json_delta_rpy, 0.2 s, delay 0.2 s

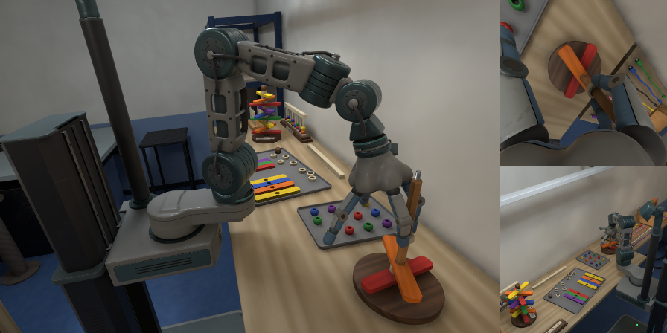R 507 -271 145, 20 -27 -94, -17 -96 24, 140, tips 0 -126 136, 32 0 162, 0 32 162, -125 0 136. Base. Camera 177 -643 498, 14 90 -42, 98 -19 -8

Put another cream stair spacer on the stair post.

{"arm": {"position": {"x": 0.2, "y": 0.5, "z": -16.4}, "grip": 0.85}}
